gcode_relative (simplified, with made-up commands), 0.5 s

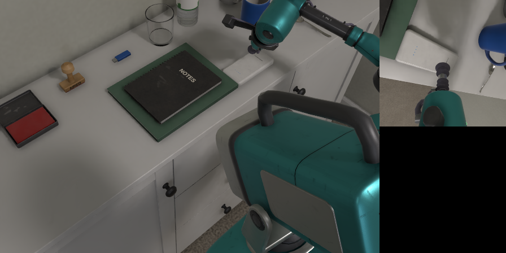R 508 -415 74, 44 -22 -87, 60 -65 47, 40. Camera 12 246 828, 44 -40 -80, -66 -75 1

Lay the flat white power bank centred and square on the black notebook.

G91 G1 X1.8 Y-0.9 Z-25.6 A7.8 B14.7 C1.0 S0.0
